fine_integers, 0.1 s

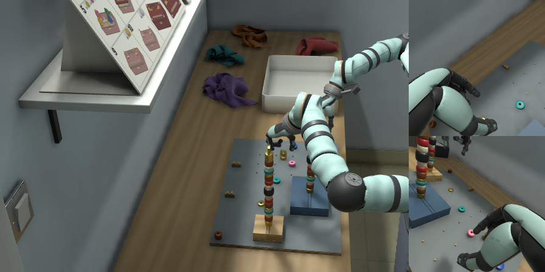R 473 -214 125, -11 39 -91, 93 36 4, 24, tips 13 14 104, 13 64 105, 5 37 63. L 588 -2 193, -14 -27 -95, -99 12 12, 27, tips 13 -12 104, 13 -67 106, 5 -36 62. Base. Camera 516 1463 1176, 17 -83 -54, -98 -17 -5
47266,-21392,12483,-15715,-23138,-3749,2373,1283,1423,10443,1290,6450,10526,503,3663,6251,58763,-209,19303,19110,-21129,1476,2748,1257,-1176,10436,1289,-6718,10564,541,-3649,6194,0,0,0

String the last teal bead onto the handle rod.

45786,-25211,9533,-15008,-23371,-3385,2426,1290,1374,10441,1288,6502,10526,502,3684,6202,60627,-4234,17232,17756,-21569,1978,2796,1244,-1186,10436,1294,-6726,10479,542,-3650,6204,7,0,0
